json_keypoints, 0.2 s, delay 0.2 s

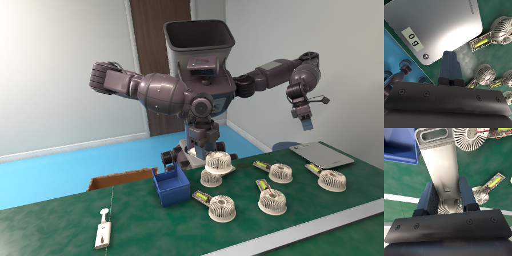R 690 -160 172, -1 1 -100, -41 91 1, 38. L 590 366 142, 36 15 -92, 78 -60 20, 0. Camera 1324 -365 522, -91 23 -36, 27 96 -7
{"right": {"points": [691.0, -162.0, 291.8, 702.0, -186.8, 171.4, 678.0, -134.1, 172.2]}, "left": {"points": [546.5, 347.5, 252.2, 597.3, 359.7, 143.7, 581.8, 371.7, 139.6]}}

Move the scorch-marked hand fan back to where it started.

{"right": {"points": [736.3, -272.4, 276.5, 738.3, -280.5, 156.4, 733.0, -261.3, 156.6]}, "left": {"points": [547.0, 347.4, 251.8, 597.7, 359.6, 143.3, 582.1, 371.7, 139.2]}}
